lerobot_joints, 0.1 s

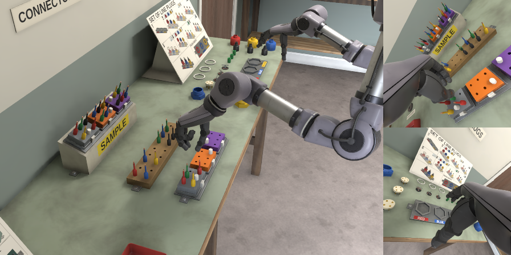R joints 0 -10 110 -11 -60 2, 513 -232 141, 23 0 -97, 97 -10 23, 96, tips 15 -12 123, 26 105 124, 5 106 125, -16 106 122, -40 102 103. L joints -6 23 108 1 -70 17, 438 437 108, -7 20 -98, -98 -22 3, 16, tips 15 -31 125, 22 -62 125, 5 -63 125, -11 -40 66, -27 -38 59. Torso joints 547. Base. Camera -78 1185 786, 47 -68 -56, -82 -57 0
{"right_j1.pos": 0.0, "right_j2.pos": -10.3, "right_j3.pos": 110.1, "right_j4.pos": -11.4, "right_j5.pos": -59.6, "right_j6.pos": 2.3, "right_grip.pos": 100, "right_thumb_x.pos": 15.0, "right_thumb_y.pos": -12.1, "right_thumb_z.pos": 123.1, "right_index_x.pos": 25.9, "right_index_y.pos": 105.4, "right_index_z.pos": 124.4, "right_middle_x.pos": 5.0, "right_middle_y.pos": 106.3, "right_middle_z.pos": 125.3, "right_ring_x.pos": -16.1, "right_ring_y.pos": 106.2, "right_ring_z.pos": 121.7, "right_little_x.pos": -39.7, "right_little_y.pos": 102.0, "right_little_z.pos": 103.2, "left_j1.pos": -6.0, "left_j2.pos": 23.1, "left_j3.pos": 108.2, "left_j4.pos": 1.4, "left_j5.pos": -70.5, "left_j6.pos": 17.1, "left_grip.pos": 17, "left_thumb_x.pos": 14.5, "left_thumb_y.pos": -31.2, "left_thumb_z.pos": 124.7, "left_index_x.pos": 21.8, "left_index_y.pos": -62.3, "left_index_z.pos": 124.9, "left_middle_x.pos": 5.0, "left_middle_y.pos": -62.7, "left_middle_z.pos": 124.8, "left_ring_x.pos": -11.3, "left_ring_y.pos": -40.2, "left_ring_z.pos": 65.8, "left_little_x.pos": -27.1, "left_little_y.pos": -37.7, "left_little_z.pos": 59.5, "t1.pos": 546.8, "forward.pos": 0.0, "left.pos": 0.0, "turn_left.pos": 0.0}

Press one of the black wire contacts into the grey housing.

{"right_j1.pos": 0.0, "right_j2.pos": -10.3, "right_j3.pos": 110.1, "right_j4.pos": -11.3, "right_j5.pos": -59.6, "right_j6.pos": 2.3, "right_grip.pos": 100, "right_thumb_x.pos": 15.0, "right_thumb_y.pos": -12.0, "right_thumb_z.pos": 123.1, "right_index_x.pos": 25.9, "right_index_y.pos": 105.4, "right_index_z.pos": 124.4, "right_middle_x.pos": 5.0, "right_middle_y.pos": 106.3, "right_middle_z.pos": 125.3, "right_ring_x.pos": -16.1, "right_ring_y.pos": 106.2, "right_ring_z.pos": 121.8, "right_little_x.pos": -39.7, "right_little_y.pos": 102.0, "right_little_z.pos": 103.2, "left_j1.pos": 3.6, "left_j2.pos": 20.3, "left_j3.pos": 101.5, "left_j4.pos": 9.1, "left_j5.pos": -70.1, "left_j6.pos": -0.5, "left_grip.pos": 17, "left_thumb_x.pos": 14.5, "left_thumb_y.pos": -31.3, "left_thumb_z.pos": 124.7, "left_index_x.pos": 22.3, "left_index_y.pos": -63.1, "left_index_z.pos": 124.9, "left_middle_x.pos": 5.0, "left_middle_y.pos": -63.1, "left_middle_z.pos": 124.9, "left_ring_x.pos": -11.6, "left_ring_y.pos": -41.0, "left_ring_z.pos": 65.0, "left_little_x.pos": -27.3, "left_little_y.pos": -37.6, "left_little_z.pos": 59.6, "t1.pos": 546.8, "forward.pos": 0.1, "left.pos": -0.1, "turn_left.pos": 0.0}
